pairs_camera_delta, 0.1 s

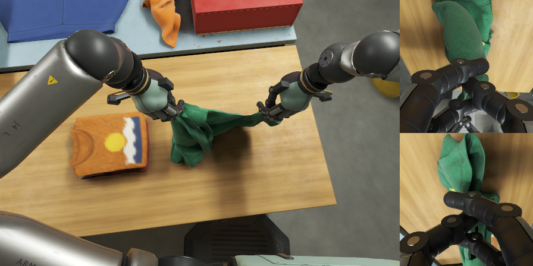R 180 -64 736, -38 30 87, 5 95 -31, 0, tips 0 3 139, 23 -12 140, 0 13 151, -23 -12 140. L -67 -60 675, 36 26 89, -5 -95 30, 0, tips 0 4 144, 23 12 140, 0 -10 150, -23 11 140. Base. Camera 913, 1 -30 -95

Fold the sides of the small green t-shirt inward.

R: position x=+14 y=-10 z=-32 rotation rx=+0.0 ry=-4.1 rz=+0.2 thumb thumb_x=+0 thumb_y=+13 thumb_z=-8 index index_x=+0 index_y=-1 index_z=+0 middle middle_x=+0 middle_y=-27 middle_z=-12 ring ring_x=+0 ring_y=+0 ring_z=+0 | L: position x=-1 y=-1 z=-20 rotation rx=+1.0 ry=+3.1 rz=-2.0 thumb thumb_x=+0 thumb_y=-21 thumb_z=-14 index index_x=+0 index_y=+0 index_z=+0 middle middle_x=+0 middle_y=+25 middle_z=-11 ring ring_x=+0 ring_y=+1 ring_z=+0
